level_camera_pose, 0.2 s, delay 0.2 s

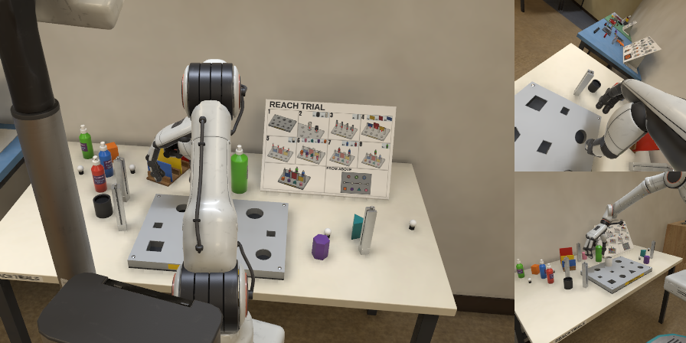R -219 823 1201, 1 100 0, -98 1 20, 78, tips 21 17 177, 34 116 178, 9 115 178, -14 57 94, -31 56 84. Base. Camera 1736, 1 56 83, 100 -2 0
R445706550501600500402501520078t500500500i500500500m500500500r500500500l500500500 B500500500

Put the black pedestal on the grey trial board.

R419707551500600500400500499078m500501500l501500499
